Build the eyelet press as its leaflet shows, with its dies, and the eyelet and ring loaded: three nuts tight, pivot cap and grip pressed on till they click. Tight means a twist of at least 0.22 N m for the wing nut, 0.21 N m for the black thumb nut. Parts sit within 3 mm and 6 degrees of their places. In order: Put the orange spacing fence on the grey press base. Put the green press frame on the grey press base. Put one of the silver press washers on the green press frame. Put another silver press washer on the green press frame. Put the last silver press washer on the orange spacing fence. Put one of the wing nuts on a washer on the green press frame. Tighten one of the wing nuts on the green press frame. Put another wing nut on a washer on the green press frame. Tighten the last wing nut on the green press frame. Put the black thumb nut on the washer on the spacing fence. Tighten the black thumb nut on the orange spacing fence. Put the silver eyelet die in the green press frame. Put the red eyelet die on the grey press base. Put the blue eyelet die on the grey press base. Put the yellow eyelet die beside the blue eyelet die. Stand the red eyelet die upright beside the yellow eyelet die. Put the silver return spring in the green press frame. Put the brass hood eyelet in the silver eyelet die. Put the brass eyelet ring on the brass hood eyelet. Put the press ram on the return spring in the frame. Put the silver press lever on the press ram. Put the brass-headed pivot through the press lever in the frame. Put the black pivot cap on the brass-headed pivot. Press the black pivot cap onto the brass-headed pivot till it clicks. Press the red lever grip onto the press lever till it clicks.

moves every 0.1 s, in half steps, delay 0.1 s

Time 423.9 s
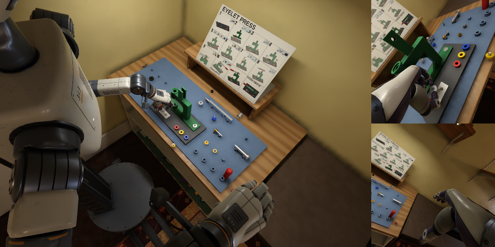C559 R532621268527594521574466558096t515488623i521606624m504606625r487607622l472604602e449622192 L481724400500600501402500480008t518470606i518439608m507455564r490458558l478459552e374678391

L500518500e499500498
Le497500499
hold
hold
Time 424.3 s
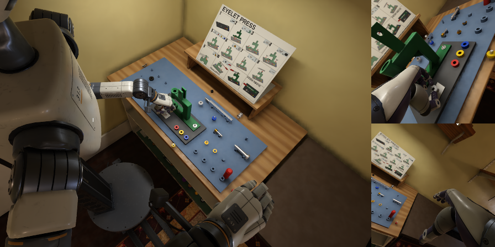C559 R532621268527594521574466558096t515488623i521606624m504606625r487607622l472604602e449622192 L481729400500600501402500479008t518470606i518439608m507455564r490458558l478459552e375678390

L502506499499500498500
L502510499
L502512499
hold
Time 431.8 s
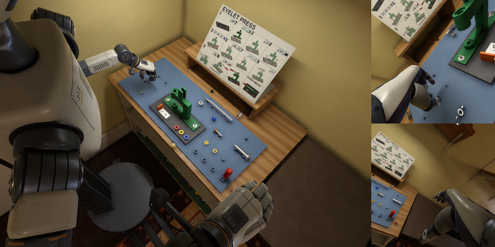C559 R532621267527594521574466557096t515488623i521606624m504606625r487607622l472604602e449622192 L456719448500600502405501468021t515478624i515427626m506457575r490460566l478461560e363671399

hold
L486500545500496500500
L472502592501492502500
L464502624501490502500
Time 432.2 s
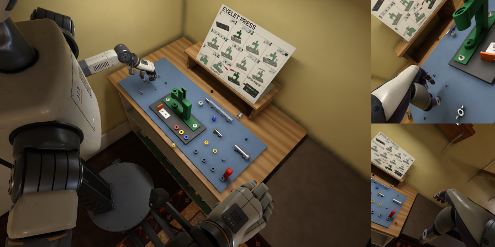C559 R532621267527594521574466557096t515488623i521606624m504606625r487607622l472604602e449622192 L456719450500600502405501467021t515478624i515427626m506457575r490460566l478461560e363671400

L464506626500490500500e509482561
L465508621502492499500e513484555
L463512618503492501500e517484556
L466518610503494501500e521484554
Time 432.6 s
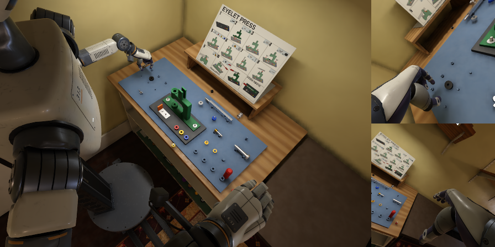C559 R532621268527594521574466558096t515488623i521606624m504606625r487607622l472604602e449622192 L449720471500600502407500462021t515478624i515427626m506457575r490460566l478461560e364667412

L469526602503494501500
L479536572
L488538542
L494528516
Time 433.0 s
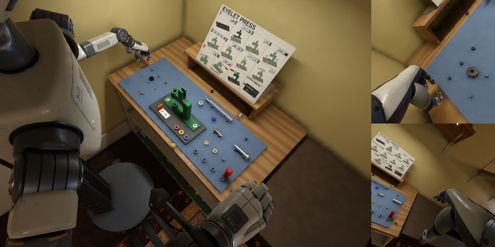C559 R532621268527594521574466558096t515488623i521606624m504606625r487607622l472604602e449622192 L442725494499600503409500458021t515478624i515427626m506457575r490460566l478461560e369664422

hold
hold
L500500500500498500500
L500502500
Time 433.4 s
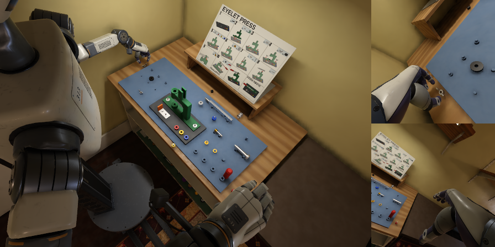C559 R532621267527594521574466557096t515488623i521606624m504606625r487607622l472604602e449622192 L441728496499600503409500458021t515478624i515427626m506457575r490460566l478461560e370665423

hold
hold
L500514500
L501530502
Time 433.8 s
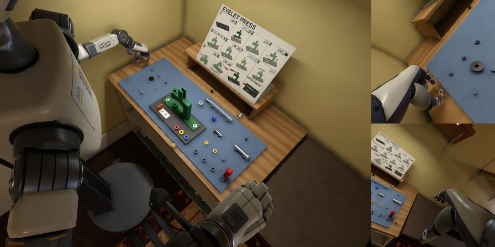C559 R532621268527594521574466558096t515488623i521606624m504606625r487607622l472604602e449622192 L441729496499600503410500457021t515478624i515427626m506457575r490460566l478461560e370665423

L501540502
L502538504
L501530502
L500522500
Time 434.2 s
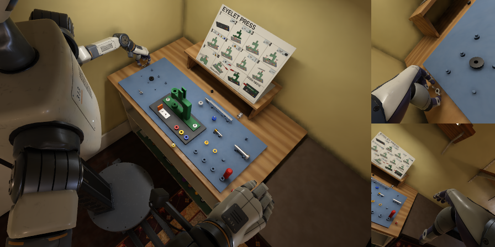C559 R532621268527594521574466558096t515488623i521606624m504606625r487607622l472604602e449622192 L441734496499600503410500457021t515478624i515427626m506457575r490460566l478461560e373666423

hold
L500504500
Li500501499
hold
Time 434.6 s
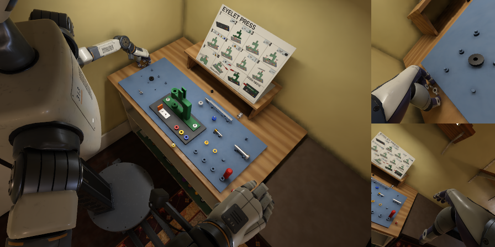C559 R532621267527594521574466557096t515488623i521606624m504606625r487607622l472604602e449622192 L442738496499600503410501457021t515478624i515428625m506457575r490460566l478461560e375667423

hold
Lt500496500i500504500
hold
Lt500496500
Lt500496500i500504500
Lt500496500i500505500
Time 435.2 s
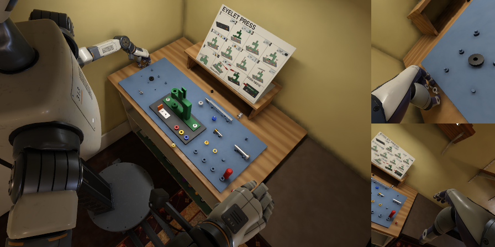C559 R532621267527594521574466557096t515488623i521606624m504606625r487607622l472604602e449622192 L442738496499600503410500457017t515475624i515430625m506457575r490460566l478461560e375667423

hold
Lt500496500i500505500
Li500506500
Lt500497500i500506500
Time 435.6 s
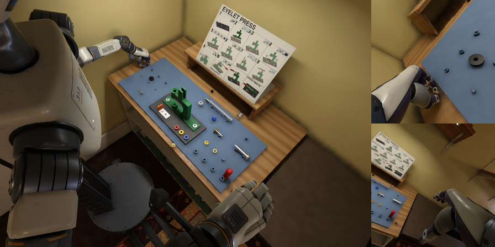C559 R532621267527594521574466557096t515488623i521606624m504606625r487607622l472604602e449622192 L442738496499600503410501457012t515471624i515433626m506457575r490460566l478461560e375667423

Lt500497500i501507499
Lt500496500i501507499
Li501507500
Lt500499499i500502499
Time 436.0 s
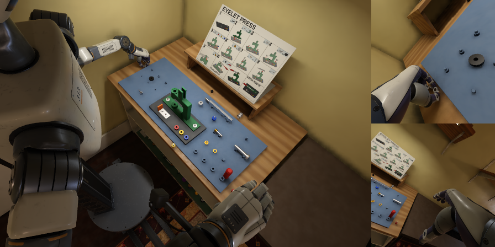C559 R532621267527594521574466557096t515488623i521606624m504606625r487607622l472604602e449622192 L442738497499600503410501457005t515468624i516439626m506457575r490460566l478461560e375667423

Lt500494498i501507497m500500498r500500499l501500498
Lt501488496i502512495m500500497r500500497
Lt501486496i502513496l501500497
L500490500i502512496m500500497r500500497
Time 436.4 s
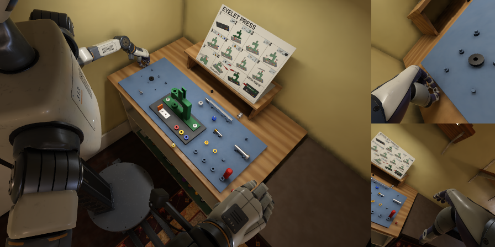C559 R532621267527594521574466557096t515488623i521606624m504606625r487607622l472604602e449622192 L442738496499600503410501457004t515467624i516441625m506457574r490460565l479461559e375667423

L499468498i502512496m500500497r500500497l501500497
L510442483m500500497
L526426454m500500497r500500497l501500498
L543428423m500500497r500499497l500500498
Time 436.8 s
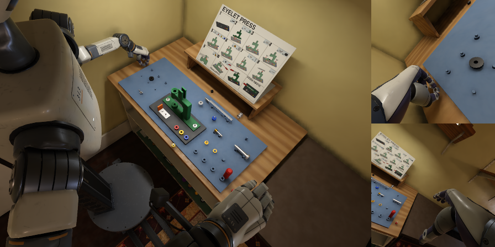C559 R532621268527594521574466558096t515488623i521606624m504606625r487607622l472604602e449622192 L441734496499600503410500457002t515466624i516441625m506457570r490460561l479461556e372666422

L554438403500498500500e486518452
L562452391m500500497r500499497l500499498e500528444
L563464388501498497500
L564472386t502487496m500500497r500499498l500499498
